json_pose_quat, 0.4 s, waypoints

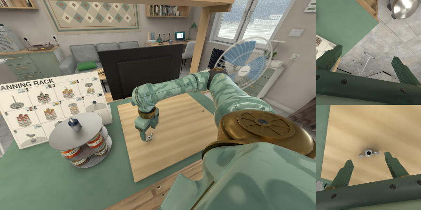R 388 -286 69, 0 0 -100, 13 -99 0, 70. L 443 315 309, 43 -1 -90, -1 100 -1, 110. Base. Head -52 39. Camera 160 -67 489, 48 -61 -63, -78 -62 0
{"right": {"position": [0.388, -0.286, 0.069], "rotation": [0.002, 0.998, 0.065, 0.002], "gripper": 0.070}, "left": {"position": [0.443, 0.315, 0.309], "rotation": [0.219, -0.004, 0.976, -0.004], "gripper": 0.110}, "base": [0.000, 0.000, 0.000], "head": [-0.902, 0.681]}

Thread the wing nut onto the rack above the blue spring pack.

{"right": {"position": [0.388, -0.287, 0.027], "rotation": [0.002, 0.998, 0.069, 0.002]}}
